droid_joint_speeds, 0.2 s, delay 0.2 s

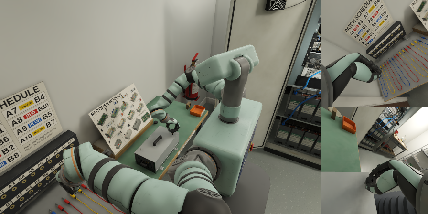R joints 82 48 -107 97 -116 108 -18, 362 -254 137, 0 0 -100, -71 -71 0, 20, tips 13 22 104, 21 54 105, 6 55 105. L joints 48 145 -47 129 131 -50 35, 300 442 463, 0 0 -100, -99 -17 0, 0, tips 12 -35 104, 20 -41 105, 5 -42 105. Torso joints 414. Base. Camera -121 598 995, 46 -69 -57, -85 -53 -4

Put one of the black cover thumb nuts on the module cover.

[-0.06, -0.02, 0.01, -0.05, 0.01, -0.05, -0.02, 0.94, 0.000, 0.000, 0.000, 0.000, 0.000, 0.000, 0.000, 0.000, 0.000, 0.00, 0.00, 0.00, 0.00, 0.00, 0.00, 0.00, 1.00, 0.000, 0.000, 0.000, 0.000, 0.000, 0.000, 0.000, 0.000, 0.000, 0.000, 0.000, 0.000, 0.00]
